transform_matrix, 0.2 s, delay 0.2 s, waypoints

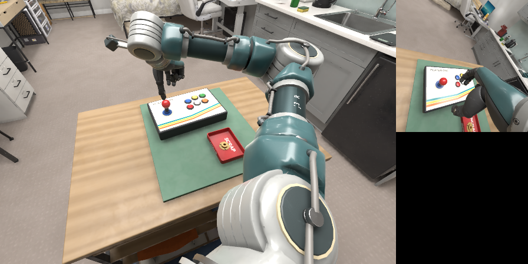R 456 -433 223, 1 0 -100, 36 -93 0, 63, tips 15 8 124, 24 85 125, 6 86 125, -10 40 66, -21 39 60. Head -56 47. Camera 96 -72 558, 37 -56 -74, -83 -55 0
matrix: 0.933 0.360 0.006 0.456 0.360 -0.933 0.000 -0.433 0.006 0.002 -1.000 0.223; gripper: 0.063; thumb: 0.015 0.008 0.124; index: 0.024 0.085 0.125; middle: 0.006 0.086 0.125; ring: -0.010 0.040 0.066; little: -0.021 0.039 0.060
head: -0.985 0.824

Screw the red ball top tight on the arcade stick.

done
